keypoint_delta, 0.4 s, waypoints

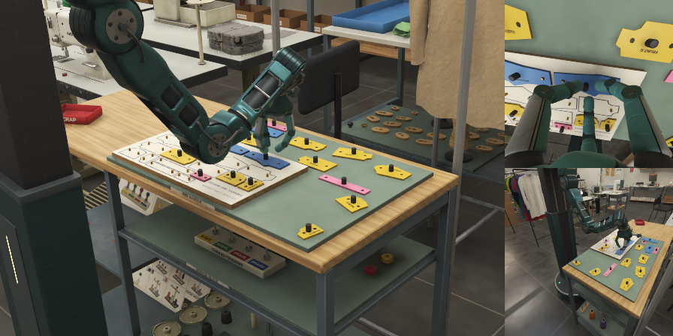R 10 657 1545, -10 99 3, 36 6 -93, 23, tips 0 -20 152, 17 10 152, -17 10 152. Base. Camera 725, -2 42 91, 100 5 0

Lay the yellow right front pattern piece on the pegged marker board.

R601500500518504497526499491t500500500i500500500m500500500 B500500500
